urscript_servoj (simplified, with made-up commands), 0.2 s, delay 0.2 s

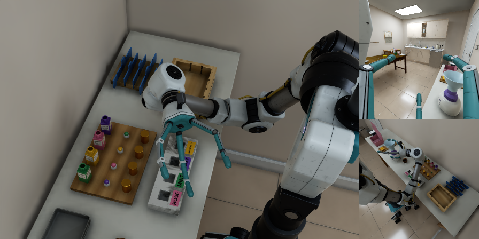R joints 19 11 -28 109 -73 93 -123, 249 135 348, -58 81 -7, 74 49 -46, 152, tips 0 -82 200, 72 41 200, -72 41 200. Torso joints 445. Base. Camera 135 624 1202, 19 -58 -79, -93 -37 5
servoj([0.3338, 0.1855, -0.4880, 1.9022, -1.2701, 1.6178, -2.1466])
rq_move(33)
set_thumb([0.000, -0.082, 0.200])
set_index([0.072, 0.041, 0.200])
set_middle([-0.072, 0.041, 0.200])
set_torso([0.445])
set_base([0.000, 0.000, 0.0000])

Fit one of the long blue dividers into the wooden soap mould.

servoj([0.0970, 0.2085, -0.4225, 1.9076, -1.1427, 1.4322, -1.7894])
rq_move(81)
set_thumb([0.000, -0.063, 0.200])
set_index([0.056, 0.032, 0.200])
set_middle([-0.056, 0.032, 0.200])
set_base([0.000, 0.000, 0.0001])
